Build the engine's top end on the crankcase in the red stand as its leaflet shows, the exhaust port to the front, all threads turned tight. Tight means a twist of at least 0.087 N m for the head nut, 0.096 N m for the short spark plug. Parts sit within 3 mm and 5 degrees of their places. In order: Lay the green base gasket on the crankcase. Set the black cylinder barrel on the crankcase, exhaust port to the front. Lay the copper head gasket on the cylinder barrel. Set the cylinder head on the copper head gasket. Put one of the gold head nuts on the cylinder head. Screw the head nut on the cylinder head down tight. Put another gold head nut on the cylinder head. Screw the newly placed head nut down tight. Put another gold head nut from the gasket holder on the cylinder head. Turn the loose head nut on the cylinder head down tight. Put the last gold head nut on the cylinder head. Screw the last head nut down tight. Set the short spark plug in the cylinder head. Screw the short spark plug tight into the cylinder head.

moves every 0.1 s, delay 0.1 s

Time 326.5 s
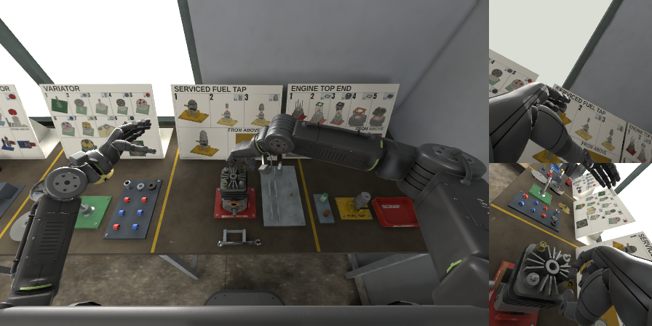C553 R498623337500600500409500541006t511527590i520554592m506537559r492534553l483534548e588576299 L436595343590522538535517408081t513510603i518411604m503411605r489410602l476412586e404614234 E500553

Rt500507499i499493499
Rt506508498i496491497
Rt508508497i495491496
Rt507505498i496494497
hold
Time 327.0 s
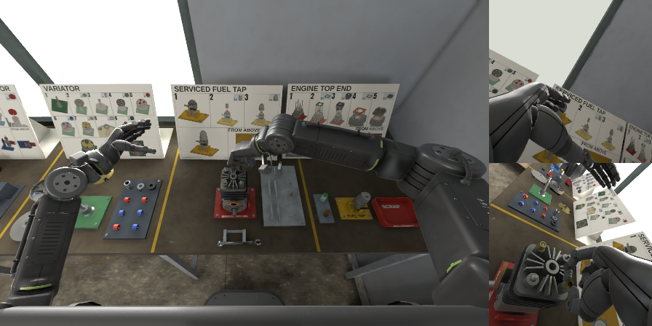C553 R498623337500600500409500541000t507535590i523546591m506537559r492534553l483534548e588576299 L436595343590522538535517408081t513510603i518411604m503411605r489410602l476412586e404614234 E500553

Rt507505497
Rt508505497i496494496
Rt508506496
Ri496494495
Rt507507495
